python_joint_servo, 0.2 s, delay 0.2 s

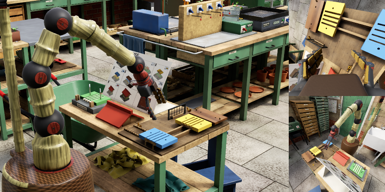R joints 12 -8 25 113 5 24 49, 564 -98 109, 44 -5 -90, -81 -44 -37, 106. Torso joints 56. Base. Camera -760 -1544 952, 60 71 -37, 76 -65 -1
arm.servo_j([0.202, -0.142, 0.435, 1.969, 0.091, 0.419, 0.847])
arm.gripper.move(0.106)
torso.move(0.056)
base.move(0.000, 0.000, 0.000)

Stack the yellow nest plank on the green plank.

arm.servo_j([0.295, 0.215, 0.336, 1.587, 0.005, 0.752, 1.098])
